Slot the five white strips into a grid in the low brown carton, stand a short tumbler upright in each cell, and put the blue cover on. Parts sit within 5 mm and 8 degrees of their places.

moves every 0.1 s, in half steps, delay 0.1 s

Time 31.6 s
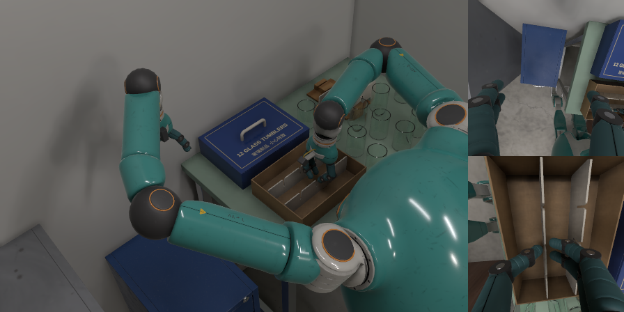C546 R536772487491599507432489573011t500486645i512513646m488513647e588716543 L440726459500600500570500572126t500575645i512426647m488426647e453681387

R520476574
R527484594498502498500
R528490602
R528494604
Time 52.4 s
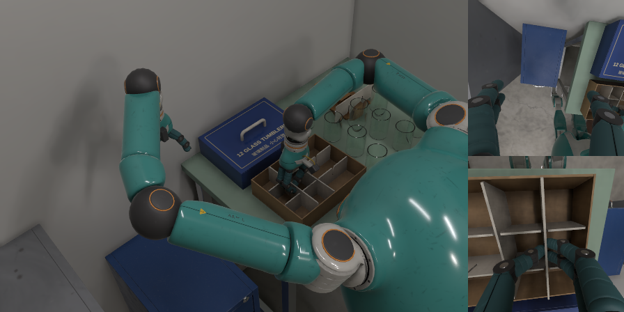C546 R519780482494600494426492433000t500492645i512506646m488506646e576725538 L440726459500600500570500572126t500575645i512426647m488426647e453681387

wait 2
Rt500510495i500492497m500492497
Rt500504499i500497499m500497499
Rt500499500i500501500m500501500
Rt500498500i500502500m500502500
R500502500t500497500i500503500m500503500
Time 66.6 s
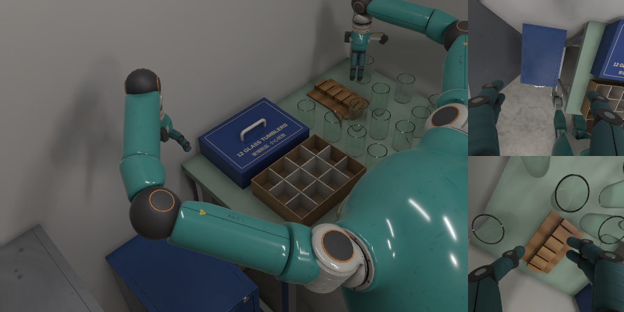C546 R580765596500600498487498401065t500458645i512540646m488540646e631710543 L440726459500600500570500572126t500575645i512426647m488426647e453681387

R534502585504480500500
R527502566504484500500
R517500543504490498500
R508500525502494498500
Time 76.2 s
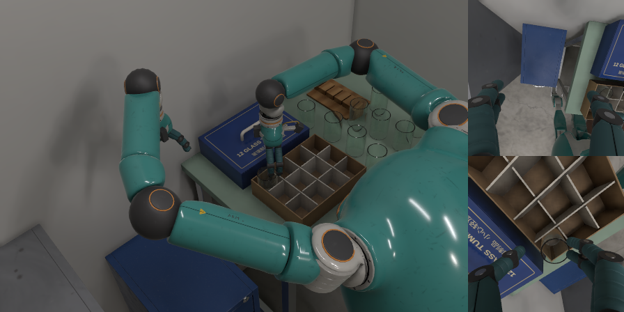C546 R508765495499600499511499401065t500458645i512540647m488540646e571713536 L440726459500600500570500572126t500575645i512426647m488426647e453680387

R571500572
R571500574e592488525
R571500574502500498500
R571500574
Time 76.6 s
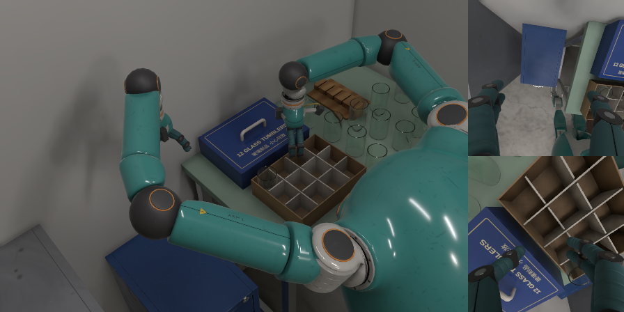C546 R525765514499600499511499401065t500458645i512540647m488540646e596711545 L440726459500600500570500572126t500575645i512426647m488426647e453680387

R571502574
R570500576
R570500576
R567498569
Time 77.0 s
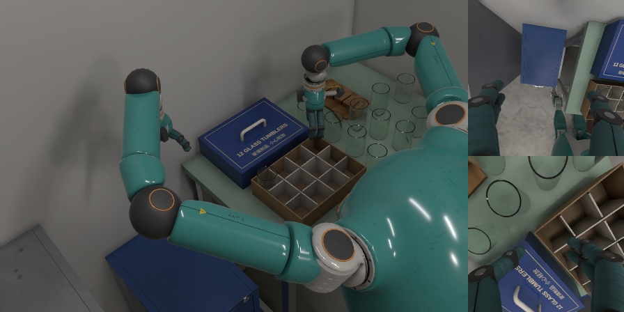C546 R539765528500600500511500401065t500458645i512540647m488540646e612710546 L440726459500600500570500572126t500575645i512426647m488426647e453680387

R559500563
R544500548
R530500530e529486492
R517500517
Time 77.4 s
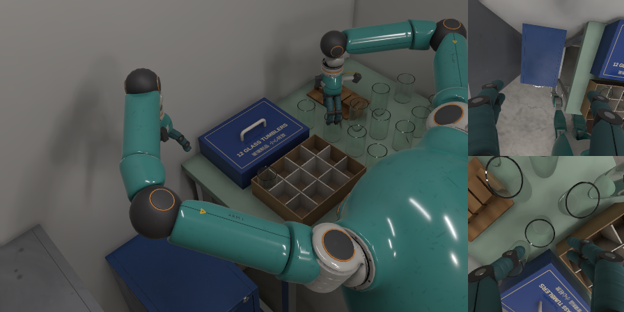C546 R552765543500600500511500401065t500458645i512540647m488540646e628706543 L440726459500600500570500572126t500575645i512426647m488426647e453681387

hold
hold
hold
R502508500
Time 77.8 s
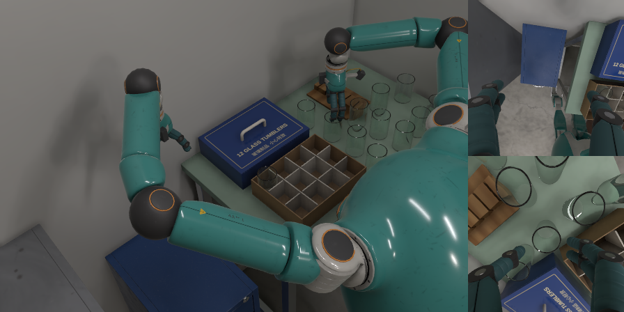C546 R554765544500600500511500401065t500458645i512540647m488540646e628706543 L440726459500600500570500572126t500575645i512426647m488426647e453681387

R504518500
R506532500
R504538500
R502534500
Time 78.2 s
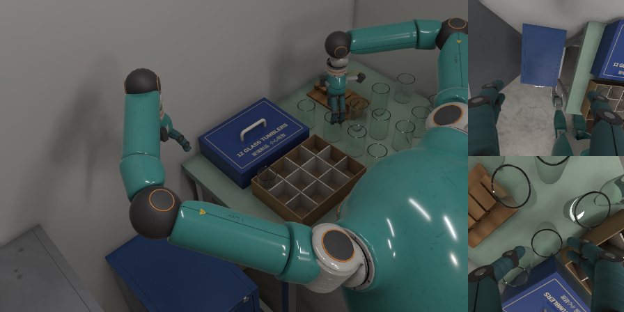C546 R554769544500600500511500401065t500458645i512540647m488540646e629707543 L440726459500600500570500572126t500575645i512426647m488426647e453681387

R500524500
hold
hold
Rt500504500i500496500m500496500
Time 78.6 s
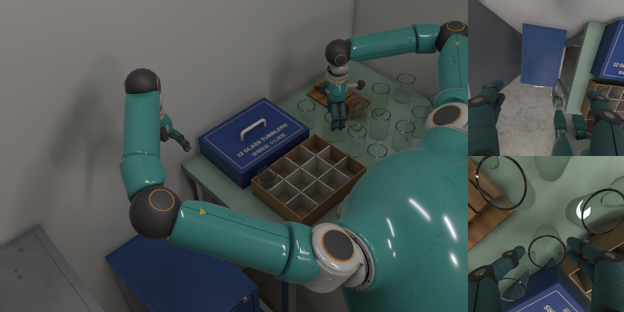C546 R555775544500600500511500401065t500458645i512540647m488540646e629709543 L440726459500600500570500572126t500575645i512426647m488426647e453681387

R500500500t500512500i500488500m500488500
Rt500512500
Rt500503500i500498500m500498500
Rt500504499i500498499m500497499
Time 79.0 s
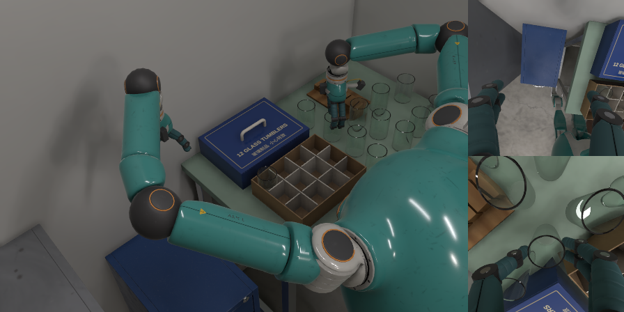C546 R555775544500600500511500401049t500467645i512532646m488533646e629709543 L440726459500600500570500572126t500575645i512426647m488426647e453681387

Rt500509498i500495499m500494499
Rt500510498i500493499m500493499
Rt500511498i500491499m500491499
Rm500490499
Rt500511498
hold
R500498500
R500488500
R498472500
R496448496
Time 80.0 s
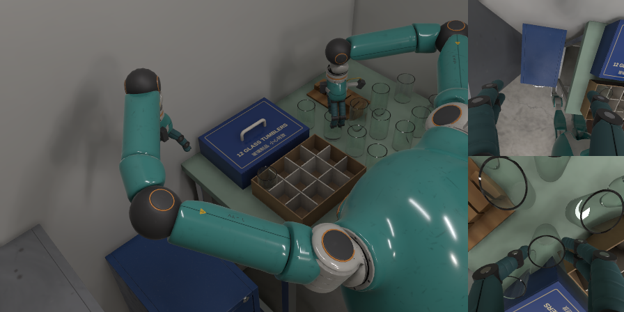C546 R555773544500600500511500401048t500467645i512532647m488532647e629709543 L440726459500600500570500572126t500575645i512426647m488426647e453681387

R491430489
R472432470
R452444448e447490510
R437462431e429492511
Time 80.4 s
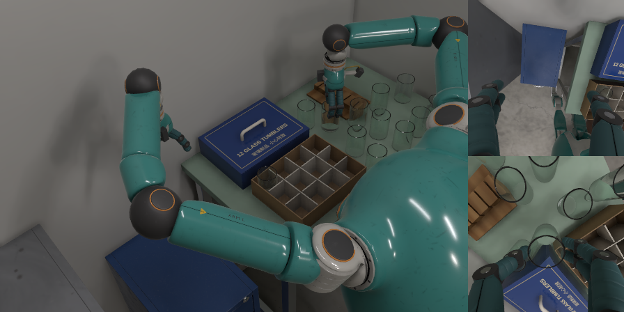C546 R550759540500600500511500401048t500467645i512532647m488532647e626706543 L440726459500600500570500572126t500575645i512426647m488426647e453681387

R428476424
R424490420498500500500
R424498420
R424498420
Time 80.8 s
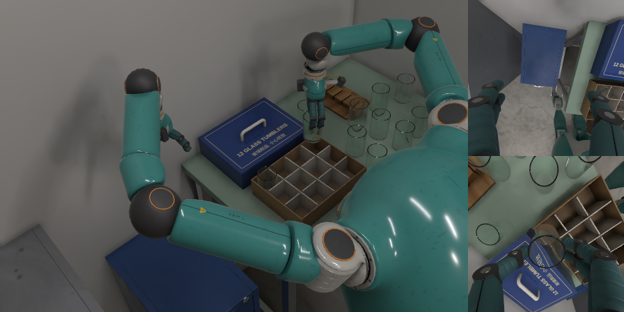C546 R535755522500600499511499401048t500467645i512532647m488532647e608706545 L440726459500600500570500572126t500575645i512426647m488426647e453680387

R426500420e403500487
R432502425e409496481
R439504435498500500500
R455506454
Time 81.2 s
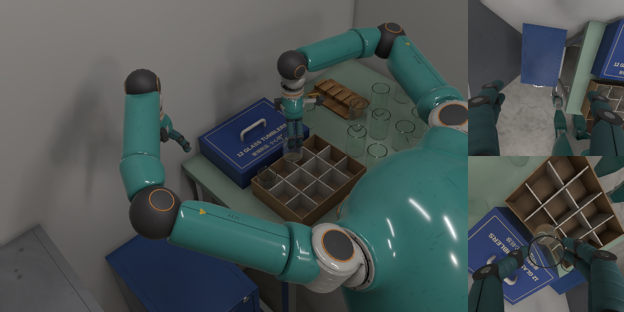C546 R517755504500600499511499401048t500467645i512532647m488532647e582707541 L440726458500600500570500572126t500575645i512426647m488426647e453680387

R476510474
R491506489
hold
hold
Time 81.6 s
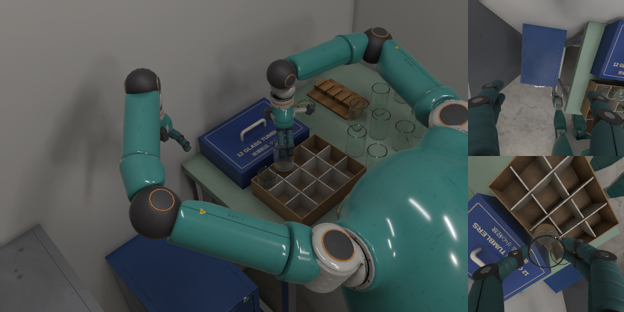C546 R514757500500600499511499401048t500467645i512532647m488532647e577708539 L440726459500600500570500572126t500575645i512426647m488426647e453680387

R502510500
R504522500502500500500
R504542500
R500554500
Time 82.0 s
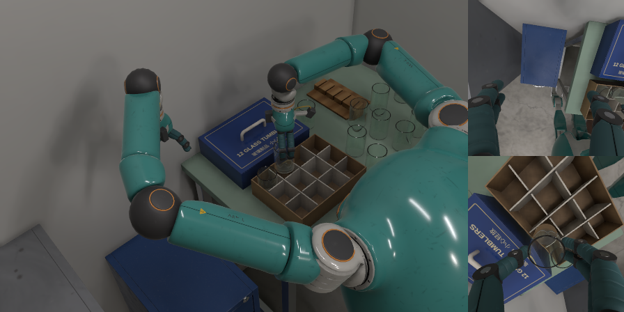C546 R515760500500600499511499401048t500467645i512532647m488532647e578709539 L440726459500600500570500572126t500575645i512426647m488426647e453680387

R500554500
R500546500
R500534500
R500520500
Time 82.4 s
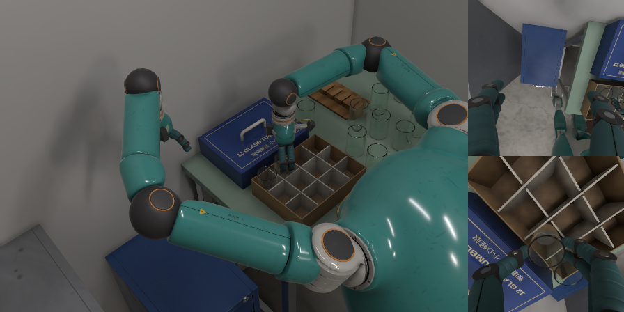C546 R515772500500600499511499401048t500467645i512532647m488532647e578716540 L440726459500600500570500572126t500575645i512426647m488426647e453680387

R500510500
hold
hold
Rt500508499i500494499m500493499
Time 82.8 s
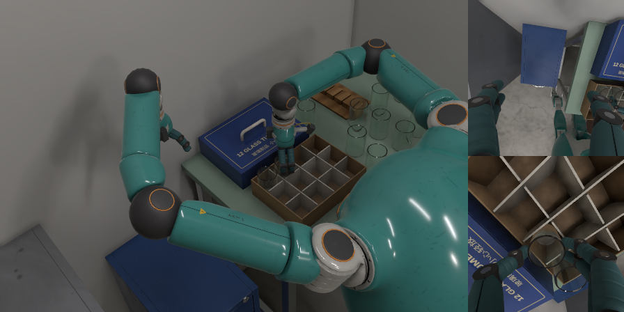C546 R515773500500600499511499401048t500467645i512532647m488532647e578717540 L440726459500600500570500572126t500575645i512426647m488426647e453680387

Rt500503500i500498500m500498500
Rt500499500i500501500m500501500
Rt500498500i500502500m500502500
Rt500497500i500504500m500503500
Rt500496500i500504500m500504500
Rt500495500i500505500m500504500
Rt500497500
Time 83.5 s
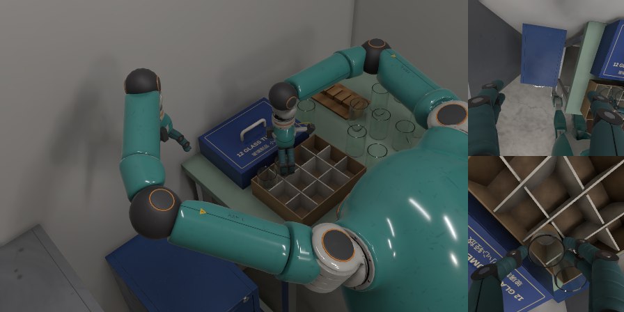C546 R515773500500600499511499401055t500463645i512535647m488535647e578717540 L440726459500600500570500572126t500575645i512426647m488426647e453680387

hold
hold
R500498500
R500488500
R500474500t500498500i500502500m500503500
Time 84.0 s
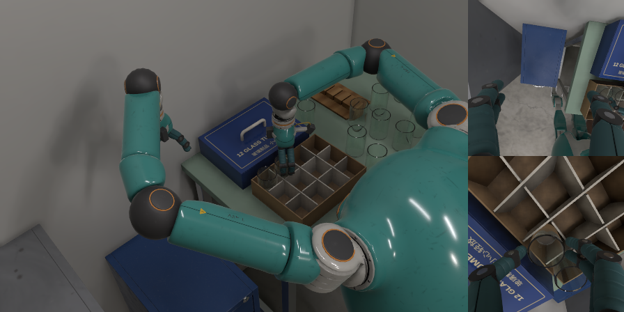C546 R515773500500600499511499401061t500461645i512538647m488538647e578717540 L440726459500600500570500572126t500575645i512426647m488426647e453680387

R502450502
R503434508t500498500e506458500
R508438525
R517456545
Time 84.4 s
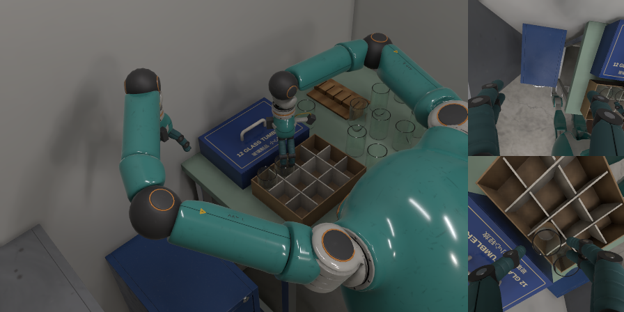C546 R515763501500600499511499401064t500459645i512540647m488540647e579711540 L440726459500600500570500572126t500575645i512426647m488426647e453680387

R525478570500500500500
R529492589
R533500597
R535500599
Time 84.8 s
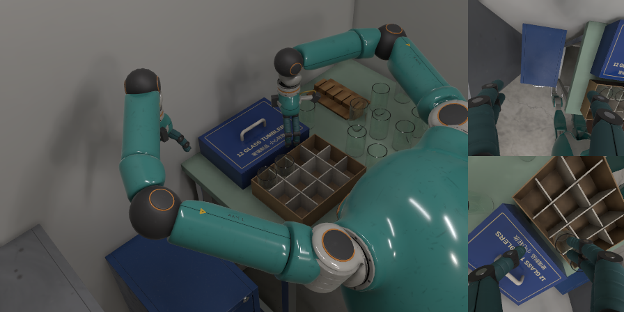C546 R520757518500600499511499401065t500459645i512540647m488541647e592708544 L440726459500600500570500572126t500575645i512426647m488426647e453680387

R535502599
R534502601e550494506
R534504601e544494503
R533508597e534502503
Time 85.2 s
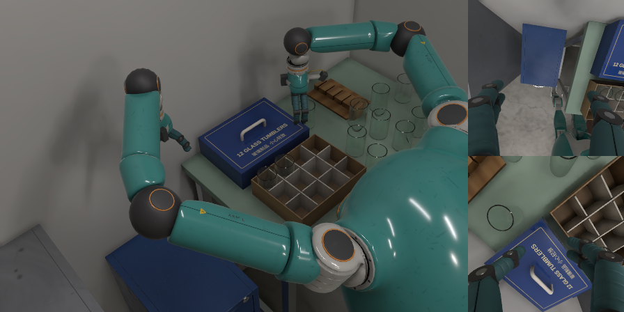C546 R527757538500600499511499401065t500459645i512540647m488541647e601708545 L440726459500600500570500572126t500575645i512426647m488426647e453680387

R528520584e524506502
R523532570502500500500
R515530545
R507526519
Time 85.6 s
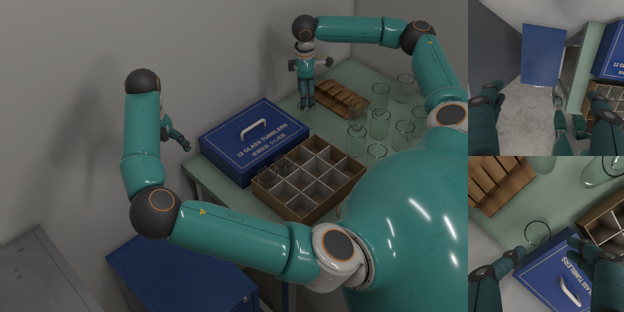C546 R534762558500600500511500401065t500459645i512540647m488541647e607710546 L440726459500600500570500572126t500575645i512426647m488426647e453681387

R502516504
hold
hold
hold
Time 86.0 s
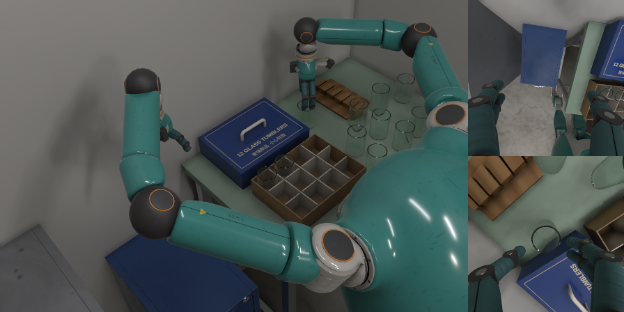C546 R534765559500600500511500401065t500459645i512540647m488541647e608711546 L440726459500600500570500572126t500575645i512426647m488426647e453681387

R502508500
R504518500
R506532502
R504542502
R502536500
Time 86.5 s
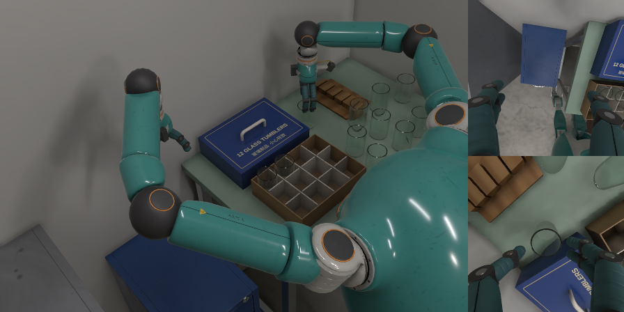C546 R535769560500600500511500401065t500459645i512540647m488541647e608712546 L440726459500600500570500572126t500575645i512426647m488426647e453681387

R500524500
R500512500
hold
hold
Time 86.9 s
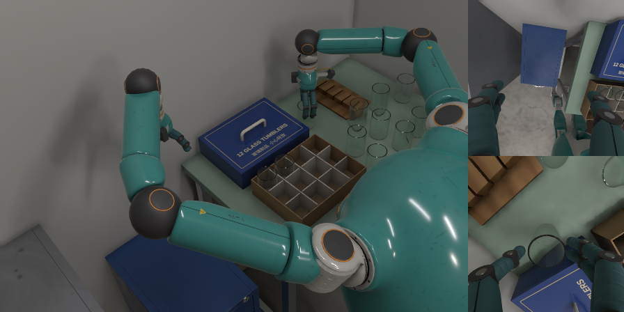C546 R535775560500600500511500401065t500459645i512540647m488541647e609715546 L440726459500600500570500572126t500575645i512426647m488426647e453681387

Rt500504500i500496500m500496500
Rt500512500i500488500m500488500
Rt500512500
Rt500502500i500498500m500498500
Rt500504499i500497499m500497499
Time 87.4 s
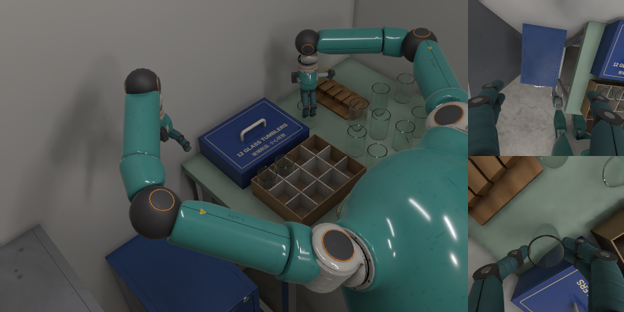C546 R535775560500600500511500401050t500466645i512533647m488533647e609715546 L440726459500600500570500572126t500575645i512426647m488426647e453681387

Rt500509497i500494498m500494498
Rt500511497i500492498m500492498
Rt500512498i500491499m500492499
Rm500492499
hold
Ri500490498
R500498500
R500490500
R500476500
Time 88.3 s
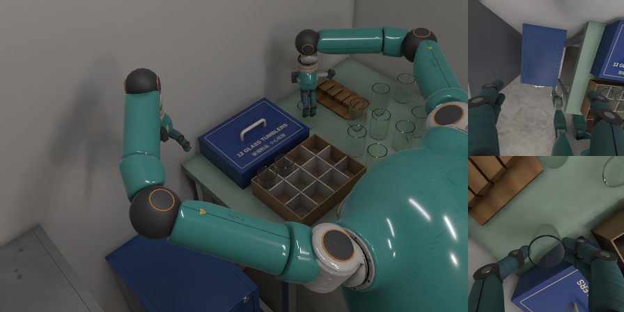C546 R535775560500600500511500401048t500468645i512532647m488533647e609715546 L440726459500600500570500572126t500575645i512426647m488426647e453681387

R500452496
R499432490
R494422471e494464498
R492426451e492466497
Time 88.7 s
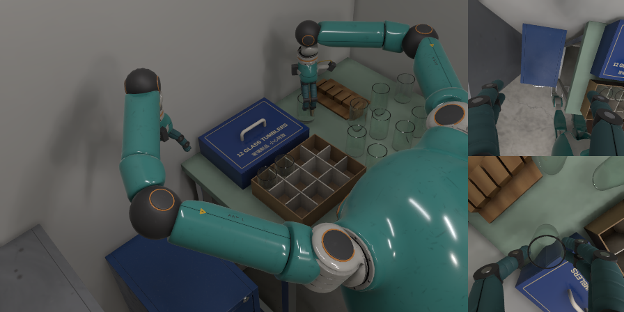C546 R535765559500600500511500401048t500467645i512532647m488532647e609711546 L440726459500600500570500572126t500575645i512426647m488426647e453681387

R487444433e490474497
R482466416
R481484406498500500500
R481496402
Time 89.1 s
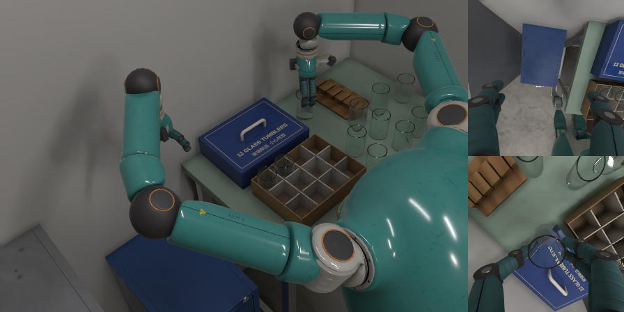C546 R532753544500600500511500401048t500467645i512532647m488532647e607705545 L440726459500600500570500572126t500575645i512426647m488426647e453681387

R480500400
R479504402498500500500
R482510414e460500495
R487512429e466502495
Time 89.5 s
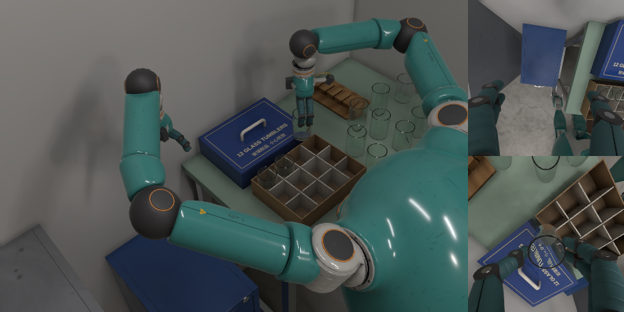C546 R528753522500600500511500401048t500467645i512532647m488532647e599706545 L440726459500600500570500572126t500575645i512426647m488426647e453681387

R492514453498500500500e476504496
R494516475
R497510490
hold
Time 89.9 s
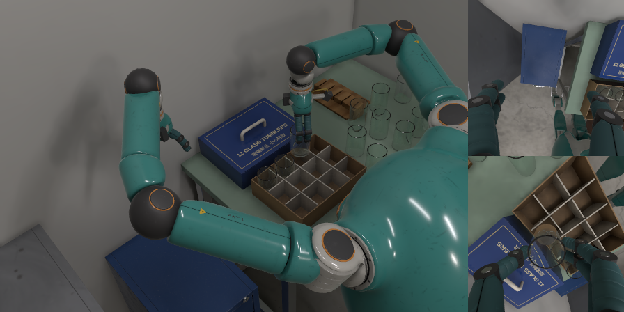C546 R526756511500600499511499401048t500467645i512532647m488532647e593707544 L440726459500600500570500572126t500575645i512426647m488426647e453680387

hold
R502510500
R502524500
R502542500
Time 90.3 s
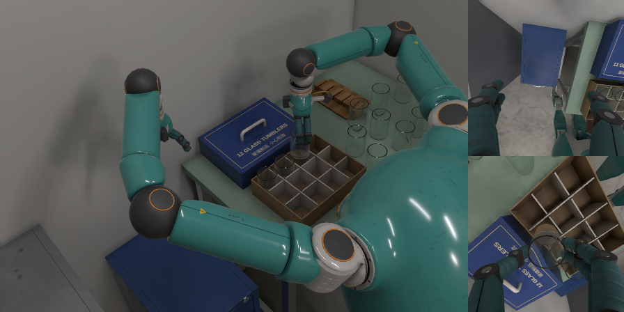C546 R526758511500600499511499401048t500467645i512532647m488532647e593708544 L440726459500600500570500572126t500575645i512426647m488426647e453680387

R500554500502500500500
R500556500
R500548502
R500536500
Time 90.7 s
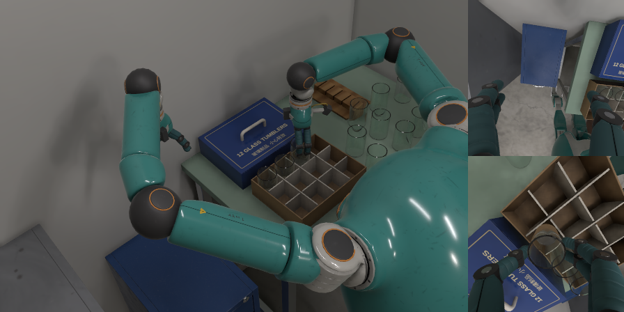C546 R526768511500600499511499401048t500467645i512532647m488532647e593713544 L440726459500600500570500572126t500575645i512426647m488426647e453680387

R500522500
R500510500
hold
R500500500
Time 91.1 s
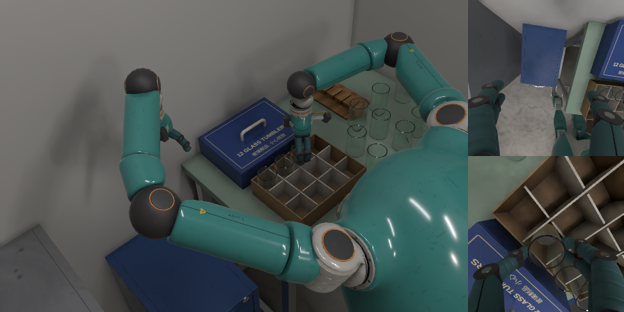C546 R526774511500600499511499401048t500467645i512532647m488532647e594716544 L440726459500600500570500572126t500575645i512426647m488426647e453680387

hold
Rt500508498i500493499m500494499
Rt500503500i500498500m500498500
Rt500499500i500501500m500501500
Rt500498500i500502500m500502500
Rt500497500i500503500m500503500
Rt500496500i500504500m500504500
Rt500495500i500505500m500505500
Ri500503500m500503500
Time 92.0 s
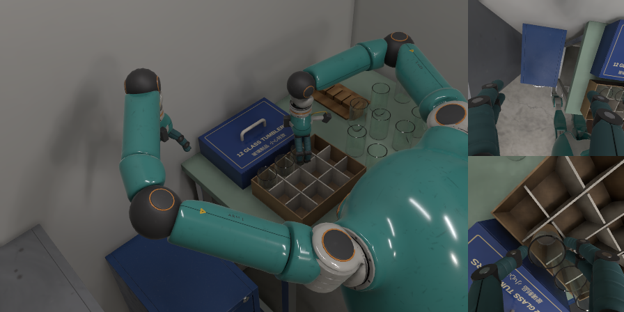C546 R526774511500600499511500401056t500463646i512536647m488536647e594716544 L440726459500600500570500572126t500575645i512426647m488426647e453680387

hold
hold
hold
R500490500
R500478500t500498500i500502500m500502500
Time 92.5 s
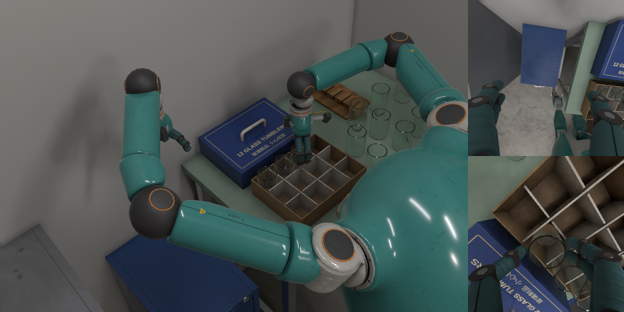C546 R527773511500600499511499401061t500460645i512538647m488538647e594715544 L440726459500600500570500572126t500575645i512426647m488426647e453680387

R504460500
R510448503m500502500
R531450510500502500500e530466502
R555460520e558464504
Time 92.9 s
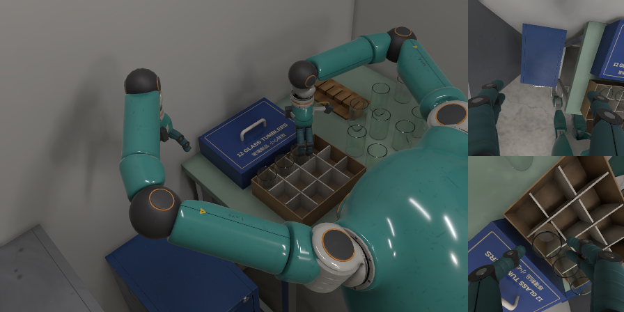C546 R528764511500600500511500401064t500459645i512540647m488540647e595712544 L440726459500600500570500572126t500575645i512426647m488426647e453680387

R574474528500504500500
R588484533500506500500
R594492535500506498500
R592498535500504498500
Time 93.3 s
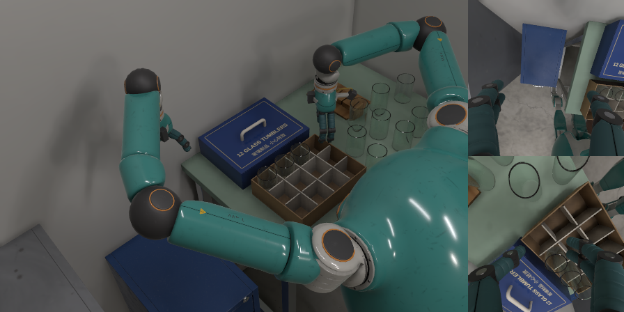C546 R545759518499600500507500400064t500459645i512540647m488540647e612706545 L440726459500600500570500572126t500575645i512426647m488426647e453680387

R590500533500504500500
R586502533500506500500
R568514525
R549524520500502500500
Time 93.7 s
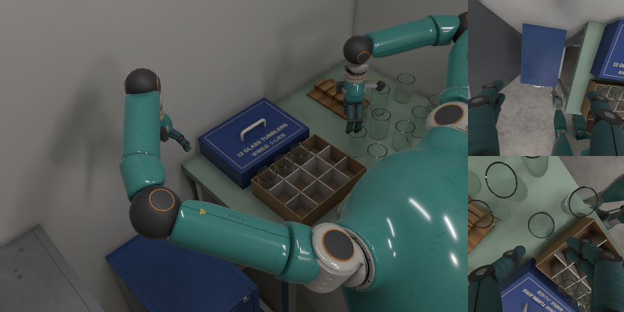C546 R565760526500600500504500400064t500459645i512540647m488540647e636700540 L440726459500600500570500572126t500575645i512426647m488426647e453680387

R527528512
R510524505500502498500
R502514500
hold
